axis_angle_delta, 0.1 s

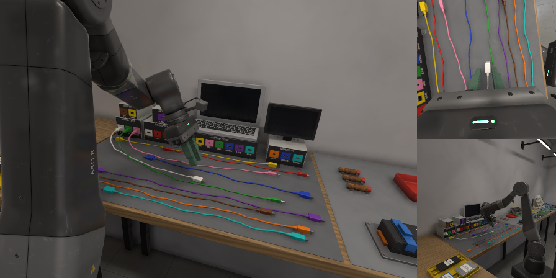R 508 95 70, 10 -42 -90, -97 -23 0, 24. Base. Camera 27 -227 392, 79 46 -40, 53 -85 6

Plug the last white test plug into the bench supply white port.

position: -0.1 -0.3 -1.2; rotation: 0.18 0.15 -0.97 2.1
base: 0.0 0.0 0.0
